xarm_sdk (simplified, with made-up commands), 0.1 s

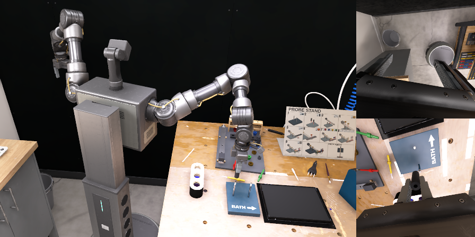R 75 -630 193, 1 0 -100, -95 -30 -1, 21. L 308 576 344, 0 0 -100, 0 -100 0, 110. Base. Camera -1000 -755 1083, 79 32 -51, 39 -92 2
right.set_servo_cartesian([74.9, -630.5, 193.4, -179.5, 0.0, -72.6])
right.set_gripper_position(163)
left.set_servo_cartesian([308.1, 575.8, 344.1, 180.0, 0.0, 0.0])
left.set_gripper_position(850)
base.move(0.0, 0.0, 0.0)

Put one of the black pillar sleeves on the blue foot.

right.set_servo_cartesian([61.4, -630.5, 185.3, -179.6, 0.0, -72.4])
right.set_gripper_position(136)
left.set_servo_cartesian([308.4, 575.9, 344.0, 180.0, 0.0, 0.0])
